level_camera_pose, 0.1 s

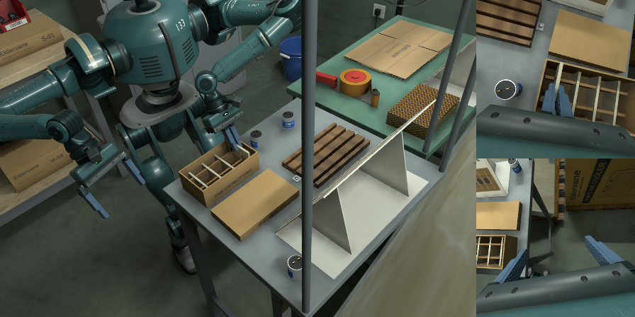R -356 709 649, 42 86 -28, -57 1 -82, 110. L -92 808 910, 32 88 -34, -73 0 -68, 5. Base. Camera 890, -7 69 72, 99 11 0
R411677412542586472443501418110 L477702478532588466427500432005 B500500500

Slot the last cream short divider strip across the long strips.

L477707478532588466426500432000
